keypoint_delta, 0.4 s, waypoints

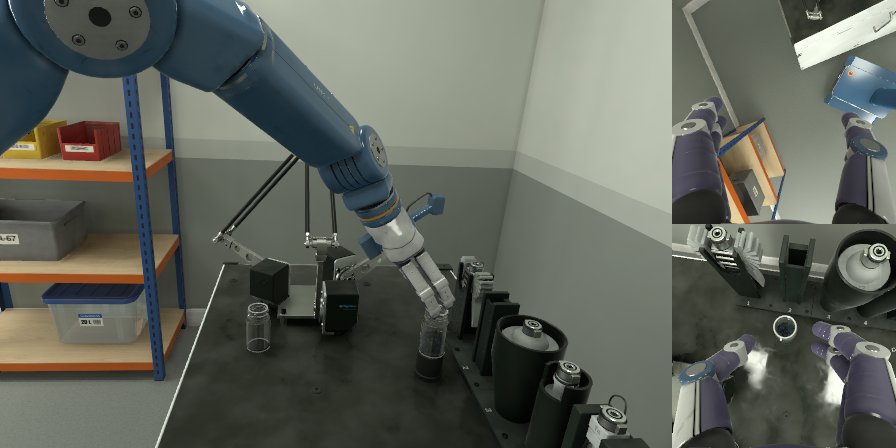R 147 308 582, 52 84 16, 30 0 -96, 63, tips 0 -41 145, 12 39 147, -12 39 147. L -473 -3 982, 29 95 11, -32 20 -93, 126, tips 0 75 145, 12 -74 147, -12 -74 147. Camera 460, 2 34 94, 100 -5 0

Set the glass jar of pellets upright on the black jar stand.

R484444495499501503501500494t500500500i500500500m500500500 L500500500500500501500500501
